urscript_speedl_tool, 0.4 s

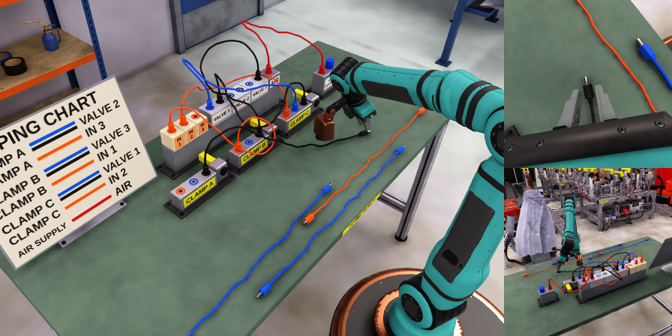R 362 858 1153, 40 90 19, 44 0 -90, 24. Base. Camera 908, 0 67 74, 100 0 0

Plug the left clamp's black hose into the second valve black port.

speedl(in_tool([-0.025, -0.001, 0.047, 0.00, 0.00, 0.00]), a=5)
rq_move(199)
set_base([0.000, 0.000, 0.000])
